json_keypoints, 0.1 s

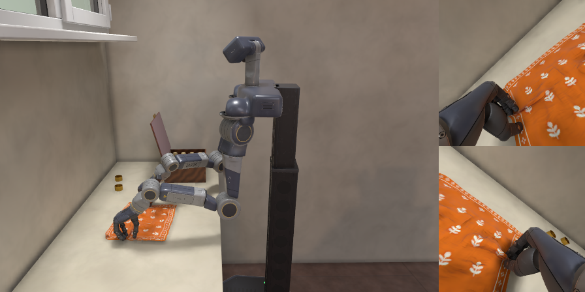R 509 26 816, 1 0 -100, 100 2 1, 2, tips 15 33 126, 21 50 126, 4 50 126, -13 47 121, -28 51 110. L 506 293 815, 1 0 -100, -100 0 -1, 20, tips 15 -16 124, 21 -50 126, 4 -50 125, -12 -50 122, -28 -52 109. Base. Camera 14 1421 1542, 10 -95 -29, -99 -11 0
{"right": {"points": [508.2, 25.2, 936.0, 498.4, 25.4, 815.9, 520.2, 25.8, 816.1], "thumb": [14.7, 33.4, 125.6], "index": [21.2, 50.1, 125.6], "middle": [4.2, 50.3, 126.1], "ring": [-12.6, 47.2, 121.2], "little": [-27.8, 50.6, 109.6]}, "left": {"points": [504.7, 292.8, 934.9, 486.4, 292.8, 814.6, 525.9, 292.7, 815.1], "thumb": [15.0, -15.7, 124.3], "index": [21.4, -50.4, 125.6], "middle": [4.1, -50.0, 125.2], "ring": [-12.3, -50.3, 121.9], "little": [-27.8, -51.6, 109.3]}, "base": [0.0, 0.0, 0.000]}

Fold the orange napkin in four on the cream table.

{"right": {"points": [508.4, 25.0, 933.0, 499.6, 25.0, 812.9, 519.6, 25.2, 813.1], "thumb": [15.7, 45.4, 122.6], "index": [20.2, 44.1, 123.6], "middle": [4.2, 47.3, 124.1], "ring": [-12.6, 46.9, 121.2], "little": [-27.5, 49.9, 109.5]}, "left": {"points": [504.2, 292.7, 931.7, 491.1, 292.6, 811.6, 519.2, 292.5, 811.8], "thumb": [15.9, -30.7, 122.3], "index": [20.4, -46.5, 123.6], "middle": [4.1, -48.0, 124.2], "ring": [-12.3, -46.8, 121.9], "little": [-27.6, -49.6, 109.3]}}
